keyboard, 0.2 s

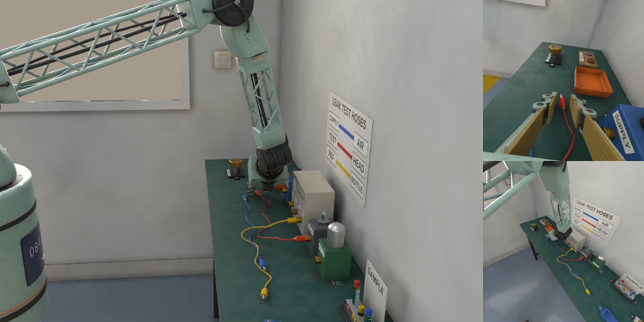R 70 678 1667, -9 64 77, 99 0 12, 36. Base. Camera 708, 0 32 95, 100 -1 0

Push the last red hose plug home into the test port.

> x36
